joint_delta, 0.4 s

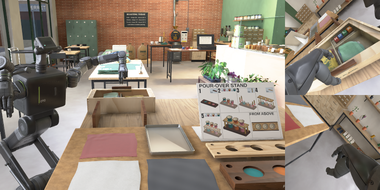R joints 153 79 -107 125 -99 104 -108, 398 -383 1033, 0 1 -100, 83 -55 0, 26, tips 16 18 124, 15 75 125, 6 44 74, -10 40 66, -22 39 60. L joints 78 123 -63 79 138 -98 -84, 181 628 975, 0 0 -100, -65 76 0, 77, tips 15 -1 124, 24 -93 126, 7 -93 125, -10 -40 66, -21 -39 60. Torso joints 174. Base. Camera 1472 -892 1391, -56 79 -26, 82 58 0

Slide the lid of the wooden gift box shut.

R499501499501499499500501t500500500i500500500m500500500r500500500l500500500 L467547591547535495603502t500501500i500499500m500499500r500500500l500500500 T501 B500500500
